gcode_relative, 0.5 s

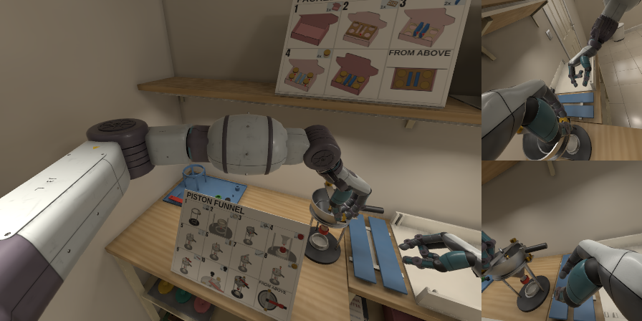R 518 -446 175, 27 71 -65, 93 -36 0, 10, tips 21 37 153, 23 80 154, 8 54 93. L 565 -249 268, -1 -1 -100, -31 95 0, 10, tips 30 -42 152, 30 -77 155, 6 -68 152. Base. Camera 139 9 696, 85 9 -52, 10 -99 0

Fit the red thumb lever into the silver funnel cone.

T1 G91 G1 X0.0 Y0.0 Z0.0 A0.0 B0.0 C0.0 S10.1
T2 G91 G1 X0.2 Y0.3 Z-0.4 A0.0 B-0.2 C-0.2 S16.4
T2 M100 (thumb) 5.7 19.7 4.8
T2 M100 (index) 3.4 -18.9 4.9
T2 M100 (middle) -0.4 -6.2 1.2
